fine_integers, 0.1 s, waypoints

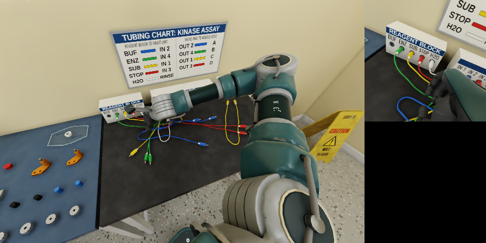R 529 -197 74, 14 28 -95, 93 -37 2, 9, tips 17 30 106, 18 65 107, 6 43 74, -10 40 66, -22 39 60. Base. Head -41 46. Camera 114 -57 530, 53 -45 -72, -65 -76 0
52881,-19666,7421,-24375,-16687,-4135,946,1724,2973,10631,1789,6508,10719,628,4328,7408,-966,4036,6602,-2171,3886,5959,0,0,0,-7073,8042

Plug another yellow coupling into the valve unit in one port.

50856,-15873,4980,-19310,-21185,-2619,953,1697,2941,10696,1806,6499,10660,627,4314,7398,-967,4039,6616,-2155,3886,5962,-7,8,0,-7037,8033
